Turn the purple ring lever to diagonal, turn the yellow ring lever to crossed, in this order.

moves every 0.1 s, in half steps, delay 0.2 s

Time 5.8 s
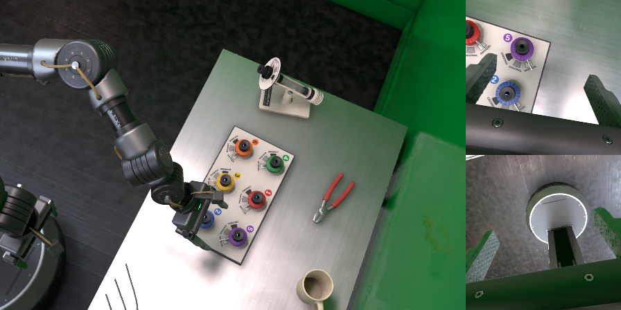C567 R431798320500600500461500408110e386718276 L527834337553582478463500407094e457755400

L529568487499500498460
L521550488499500498460
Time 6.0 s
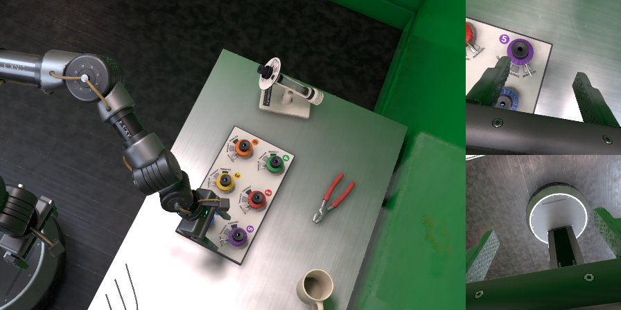C567 R431799320500600500461500408110e386718276 L532845336553582479463500407058e458768395

L512528493499500498463
hold
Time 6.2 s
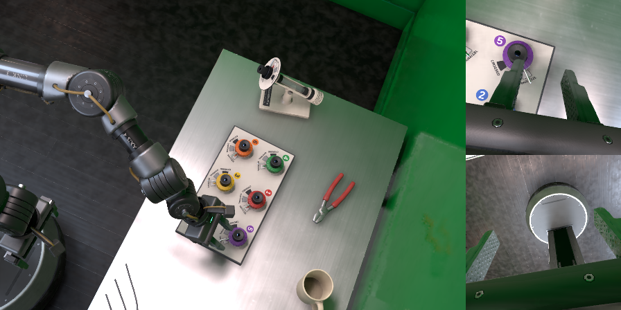C567 R431799320500600500461500408110e386718277 L534850335552582479463500407037e458771393

hold
hold
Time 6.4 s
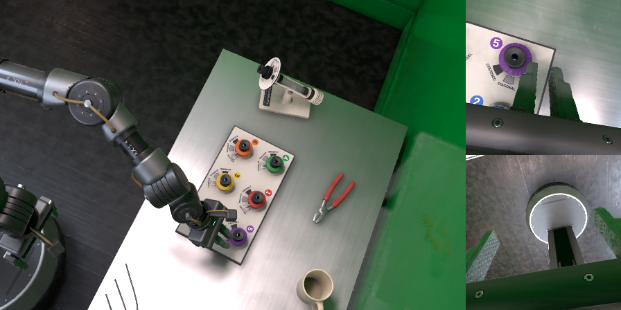C567 R431798320500600500461500408110e386718277 L536854334553582478463500407008e458775390

hold
hold
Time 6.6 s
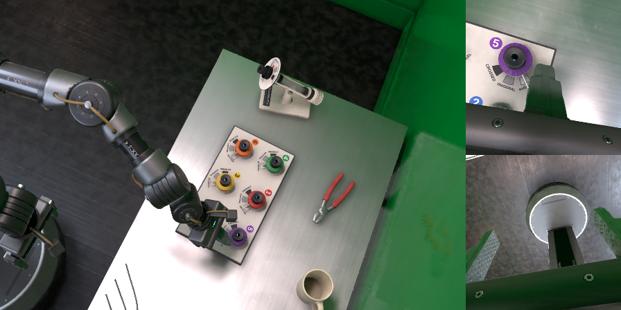C567 R431798320500600500461500408110e386718277 L536854334553582478463500407000e458775390

L502522499
L504544499
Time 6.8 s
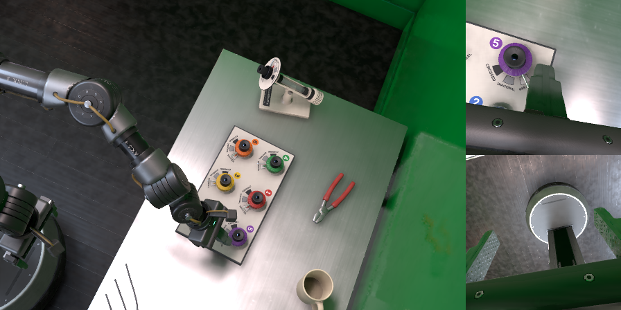C567 R431798320500600500461500408110e386718277 L536854334553582478463500407000e458775390

L505564496
L509564495
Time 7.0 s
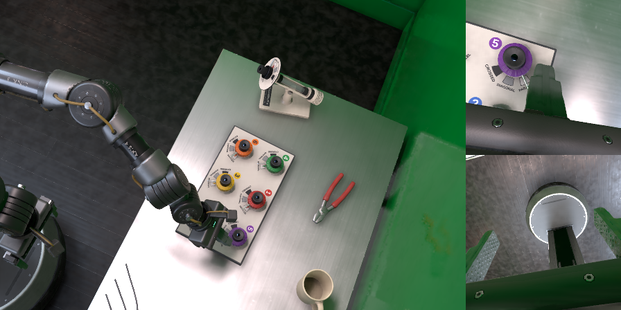C567 R431798320500600500461500408110e386718277 L536856334553582478463500407000e458775390

L507558497
L507542497
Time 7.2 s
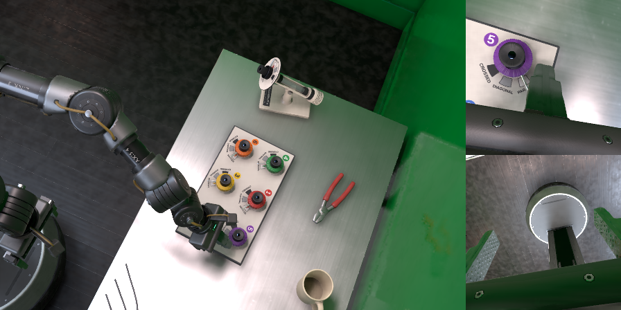C567 R431798320500600500461500408110e386718276 L537862333553582478463499407000e457780388

L504522499
hold
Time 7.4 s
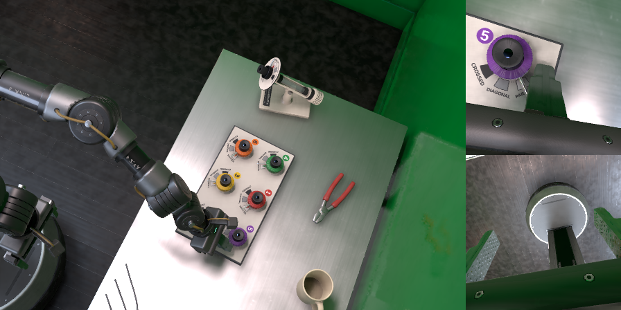C567 R431798320500600500461500408110e386718276 L538869333553582478463500407000e456787384

hold
hold
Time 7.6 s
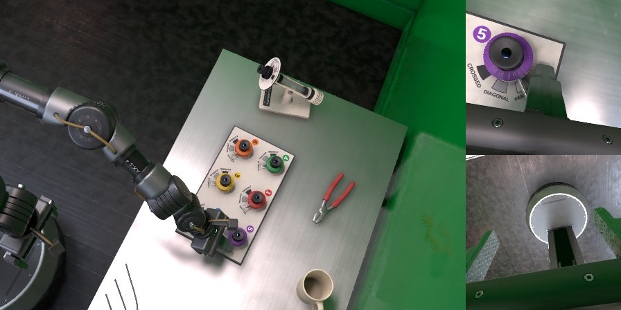C567 R431798320500600500461500408110e386718276 L538870333553582478463499407000e455789384

L492500507
L482500515
L476498528
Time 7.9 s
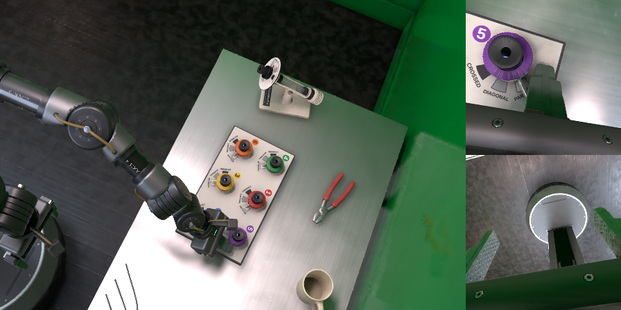C567 R431798320500600500461500408110e386718277 L538870333553582478463500407000e455789384

L477498536
L487498539
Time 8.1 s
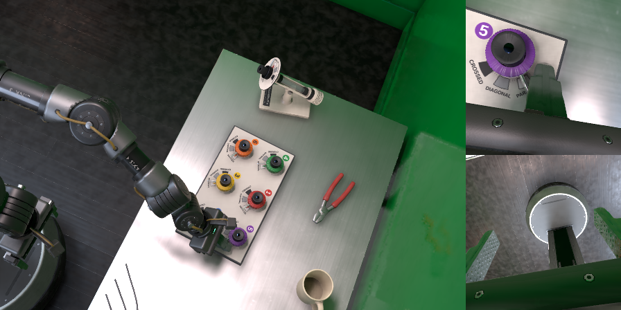C567 R431799320500600500461500408110e386718276 L536870334553582478463500407000e456787387

L496500536
L503500526
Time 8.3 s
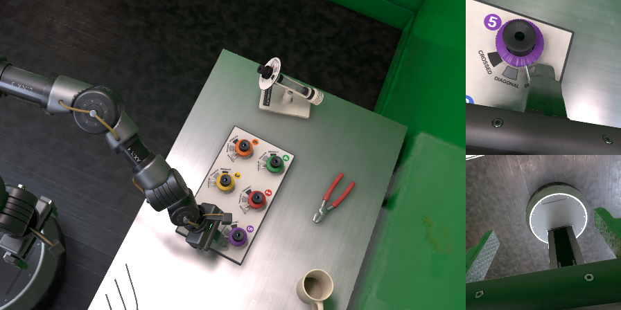C567 R431798320500600500461500408110e386718276 L534869337553582478463500407000e458785393

L504500516
hold
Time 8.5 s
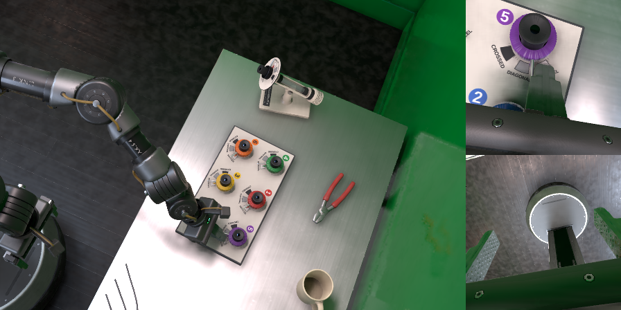C567 R431798320500600500461500408110e386718276 L534869341553582478463500407000e459784397

L501500504
hold
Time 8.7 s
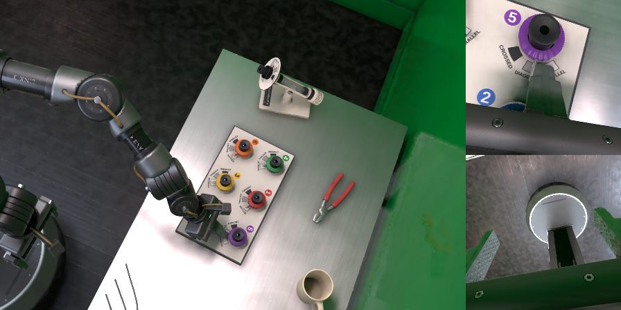C567 R431798320500600500461500408110e386718276 L534869343553582478463499407000e459783398

hold
hold
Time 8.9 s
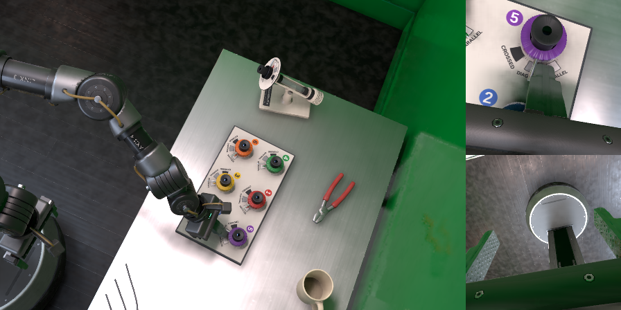C567 R431798320500600500461500408110e386718276 L534869343553582478463499407000e459783399

L493474498
L487446500
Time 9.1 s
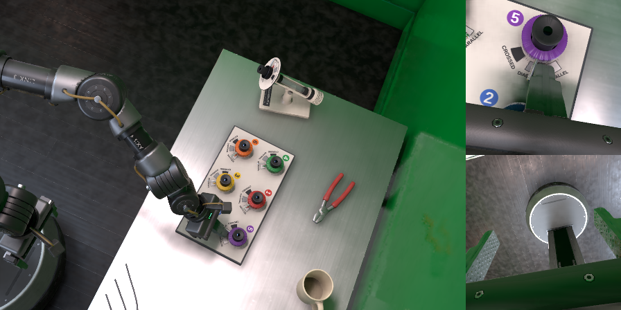C567 R431798320500600500461500408110e386718276 L534869343553582478463499407000e459783399

L482418515500496500500
L477416541502490499500
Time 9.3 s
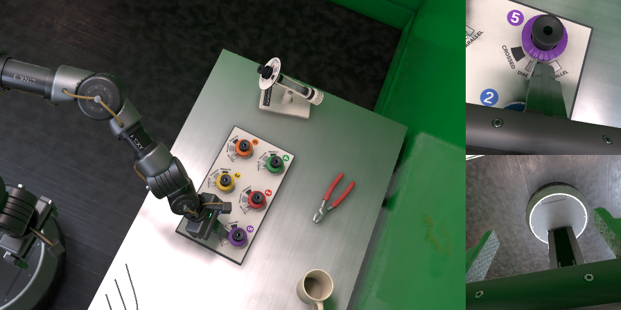C567 R431799320500600500461500408110e386718277 L534869343553582478463500407000e459782399

L473434570500486500500
L470464597500484500500
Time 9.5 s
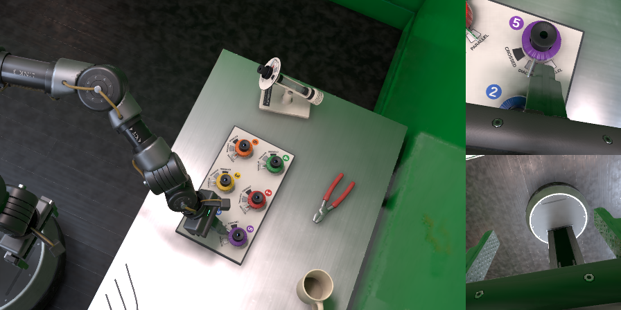C567 R431799320500600500461500408110e386718277 L532861344553582479463500407000e460776403

L471496611501482502500
L472512609501484502500
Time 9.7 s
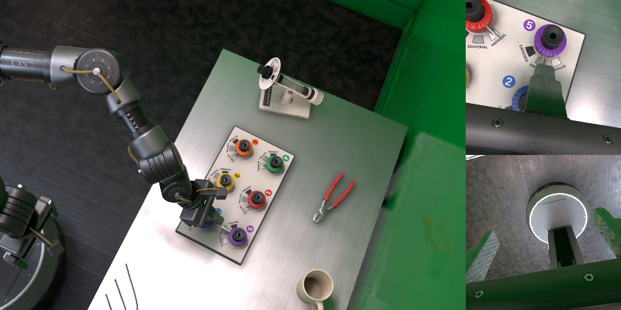C567 R431798320500600500461500408110e386718276 L530853350555582481468500405000e460770410

L477522592501486502500
L484520566500490500500
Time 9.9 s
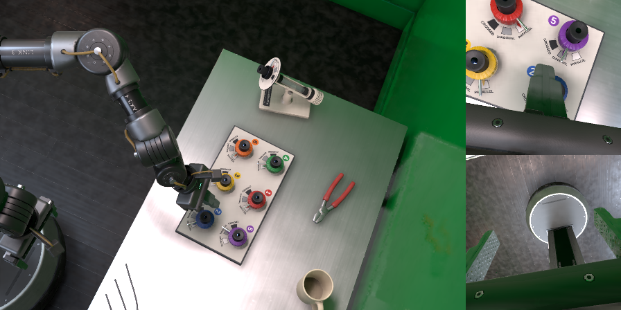C567 R431798320500600500461500408110e386718276 L526852363556582486475500403000e459768424

L492512535500494500500
L496506512
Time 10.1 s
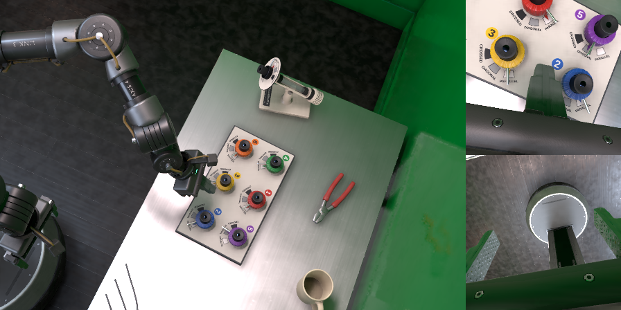C567 R431798321500600500461500408110e386718276 L524855372556582488479500402000e459769430

hold
hold
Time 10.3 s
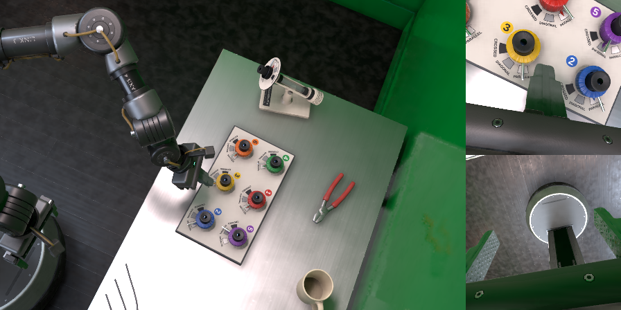C567 R431798320500600500461500408110e386718276 L524856375557582489480500402000e458769431

hold
L503518501
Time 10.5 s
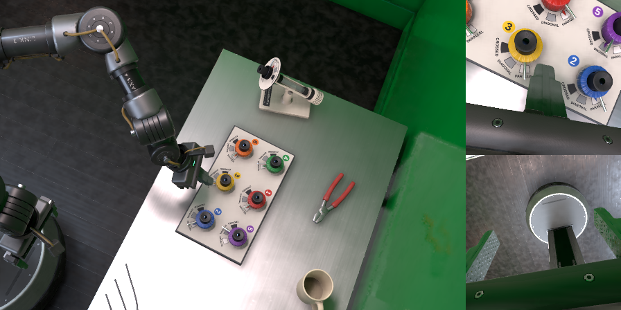C567 R431798320500600500461500408110e386718276 L524856375556582489481500402000e458769431

L504540500
L506556500e506530483
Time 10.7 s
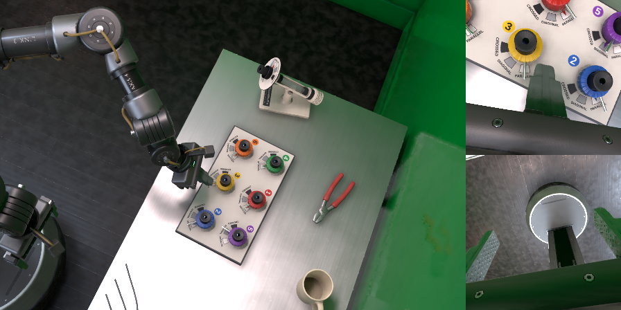C567 R431798320500600500461500408110e386718276 L524856375556582489481500402000e458769431

L509556497
L508548499
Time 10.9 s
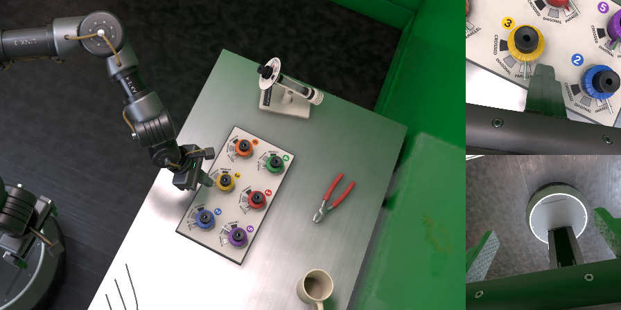C567 R431798320500600500461500408110e386718277 L524861375556582489481500402000e459772430

L504536499
L502518499
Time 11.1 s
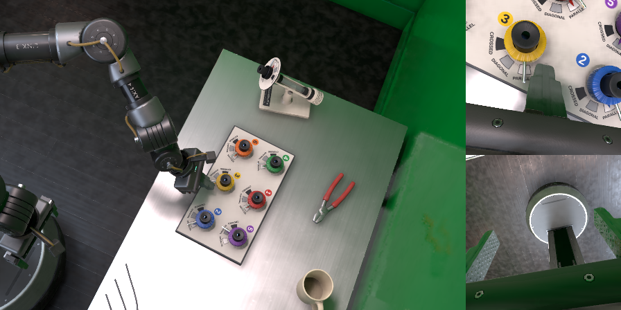C567 R431798320500600500461500408110e386718276 L525866375556582489481500402000e459774428

hold
hold
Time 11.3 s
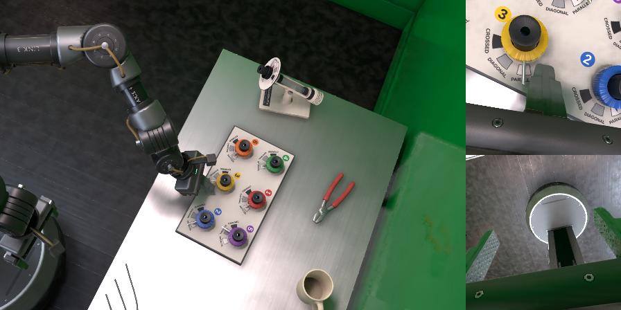C567 R431799320500600500461500408110e386718276 L526869374556582489481500402000e459777427

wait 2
L498498511
L496498523
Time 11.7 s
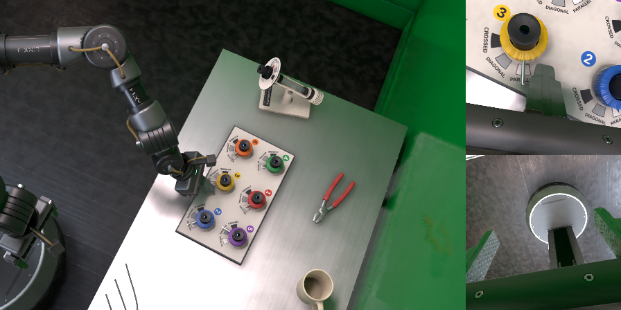C567 R431798320500600500461500408110e386718276 L526870374556582489481500402000e460778427

L497500531
L500500530
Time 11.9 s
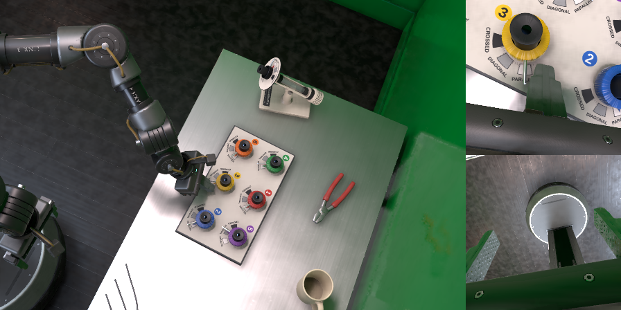C567 R431798320500600500461500408110e386718276 L525870376556582489481500402000e459778428

Re500500500 L503500531e494510530
L507500530e493514533
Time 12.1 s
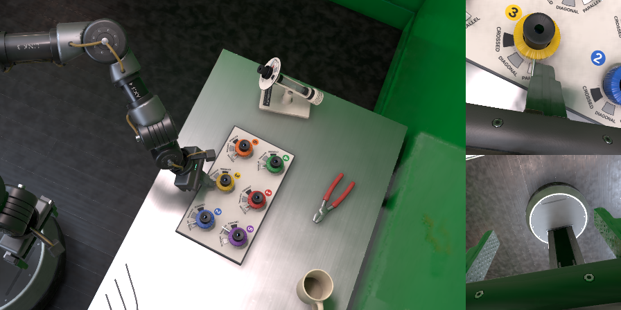C567 R431798320500600500461500408110e386718276 L525870379556582489480500402000e459777430

L508500533
L513500536
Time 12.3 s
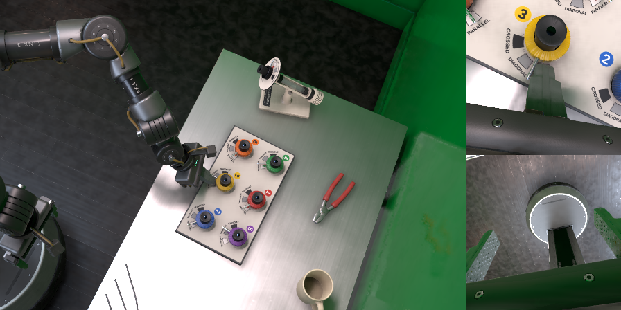C567 R431798320500600500461500408110e386718276 L526870382556582489480500402000e458779435

L521500533
L529498527
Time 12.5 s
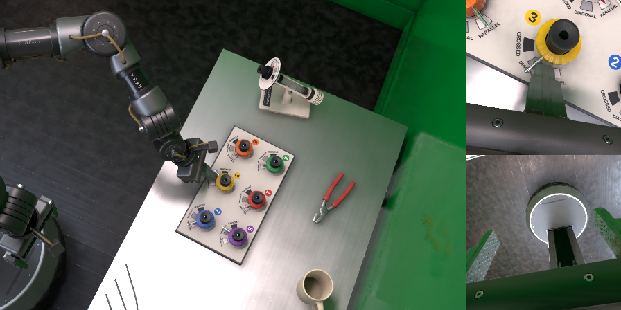C567 R431798320500600500461500408110e387717276 L527870385556582489480500402000e458779436

L528498517
L522498509
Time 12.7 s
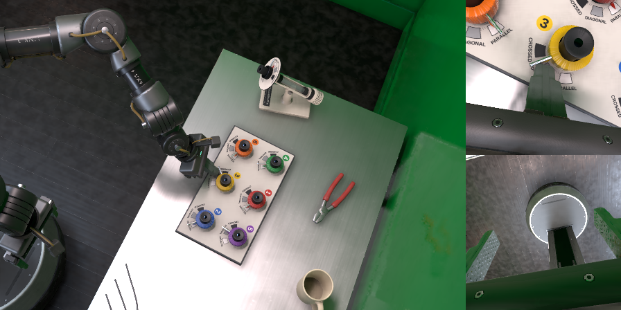C567 R431798320500600500461500408110e387717276 L529870388556582489480500402000e457779438

L511498502
hold
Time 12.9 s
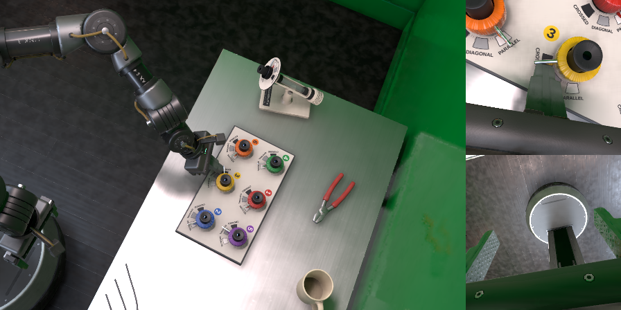C567 R431799320500600500461500408110e387717276 L532870389556582489480500402000e457780438

hold
hold
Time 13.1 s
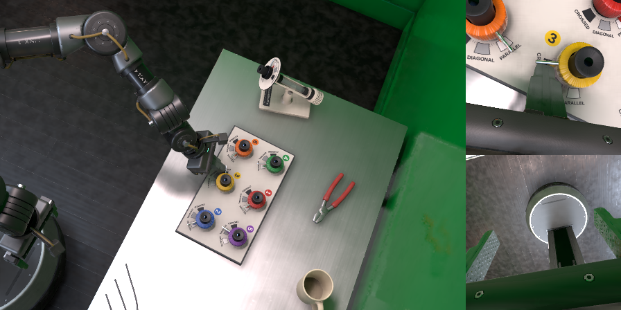C567 R431798320500600500461500408110e387717276 L533870390556582489480500402000e457780437

L500500500
L496488500
L487466500
L481436501
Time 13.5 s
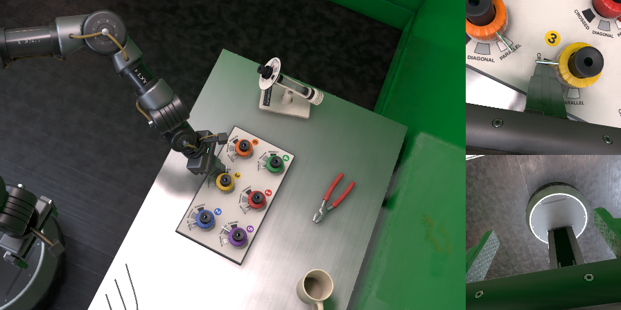C567 R431798320500600500461500408110e387717276 L533870390556582489481500402000e457780437

L480412503
L479398501500500500540
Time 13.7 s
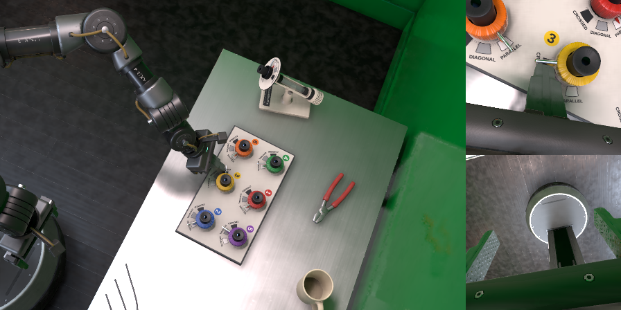C567 R431799320500600500461500408110e387717276 L531866390556582489480500402000e457776440

L482392503501500502540e485432523
L484404502501500502540
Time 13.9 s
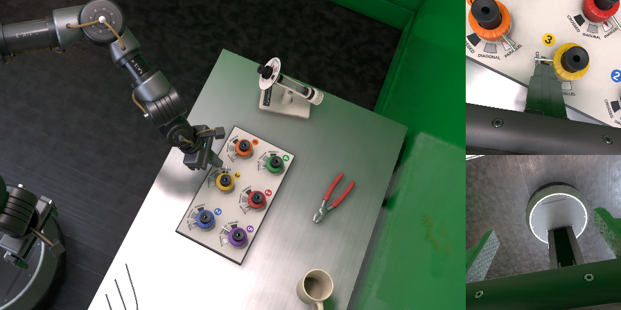C567 R431798320500600500461500408110e387717276 L530859390557582489480500402000e456774442

L486424503501500502540
L490450502500500500540
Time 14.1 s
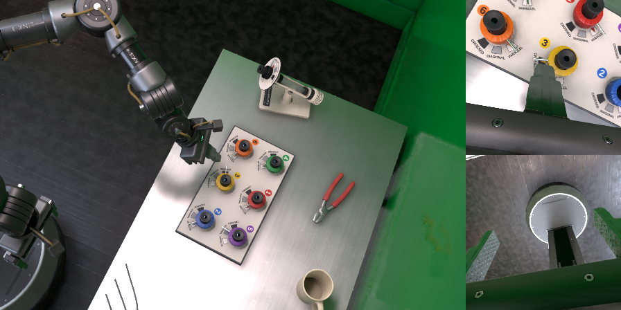C567 R431798320500600500461500408110e387718276 L528849390557582488480500402003e455768444

L496476501500500500540
R500500500 L500494500500500500540
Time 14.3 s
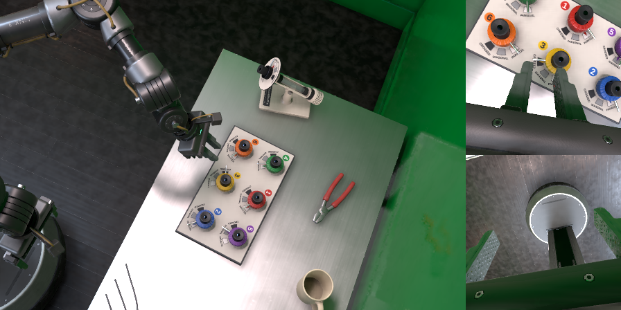C567 R431798320500600500461500408110e386718276 L527841390556582489480500402032e453763446

L502500499501500502540
L499500498500500500535
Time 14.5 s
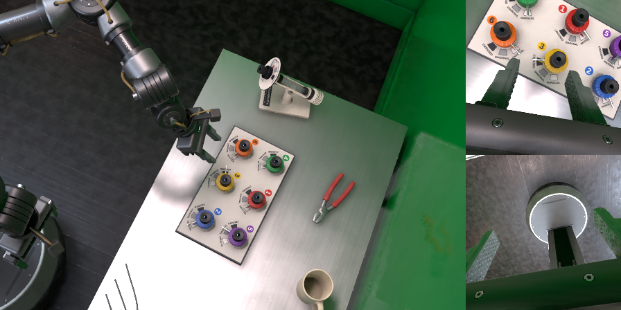C567 R431798320500600500461500408110e386718276 L526838391557582488480500402061e453761447

hold
hold
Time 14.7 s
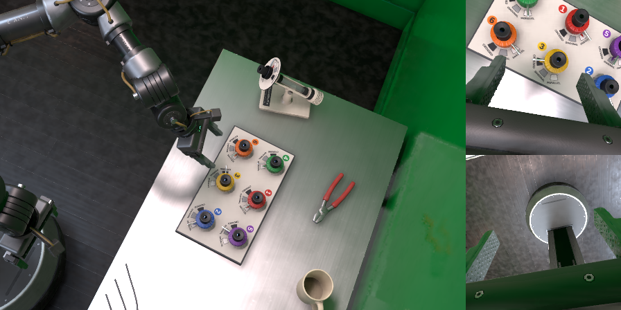C567 R431798320500600500461500408110e386718276 L526838391556582488480500402090e453761446

hold
hold
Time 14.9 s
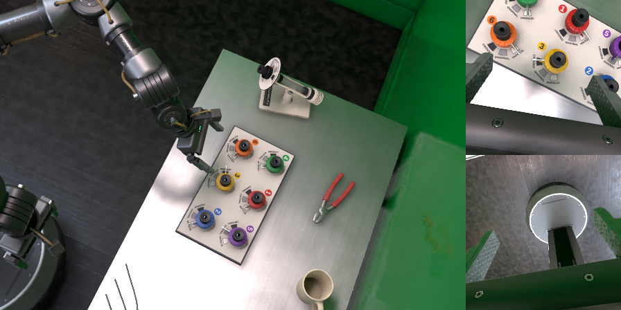C567 R431798320500600500461500408110e386718276 L526838390556582488480500402110e453761447

hold
L500500500
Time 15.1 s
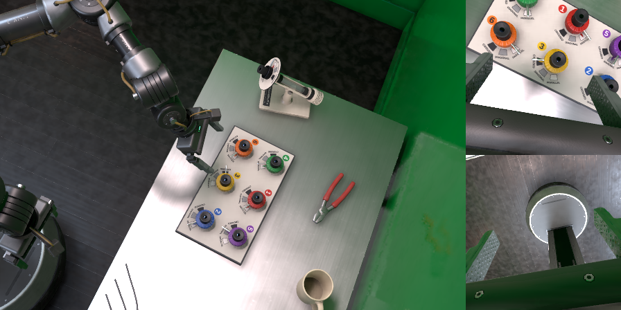C567 R431798320500600500461500408110e386718276 L526838391556582488480500402110e453761447

hold
hold
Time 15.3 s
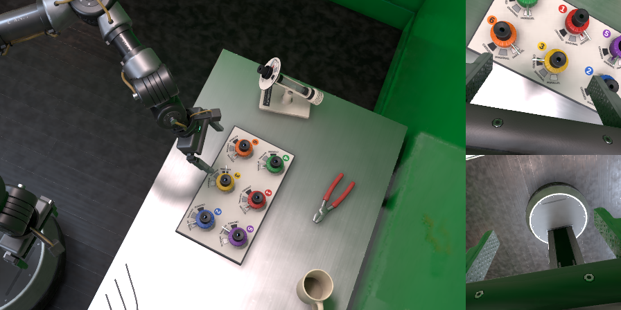C567 R431798320500600500461500408110e386718276 L526838391556582488480500402110e453761447

hold
hold
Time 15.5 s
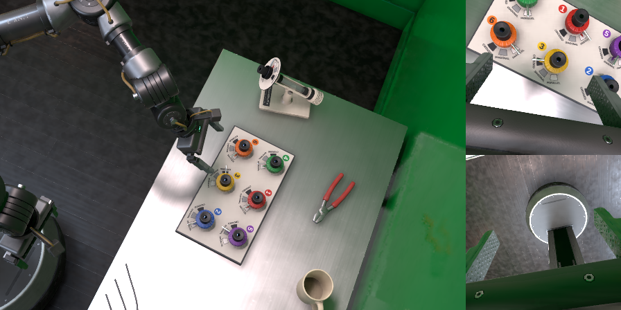C567 R431798320500600500461500408110e386718276 L526838391556582488480500402110e453761447

hold
hold
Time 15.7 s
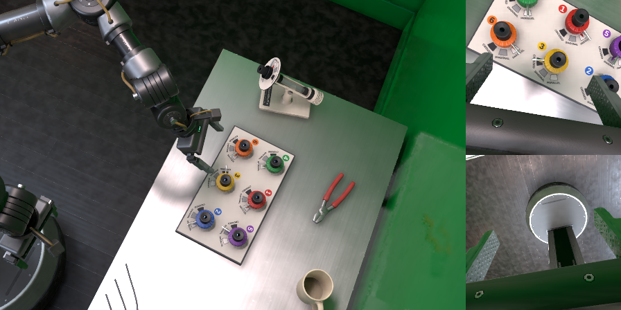C567 R431798320500600500461500408110e386718276 L526838391556582488480500402110e453761447

done
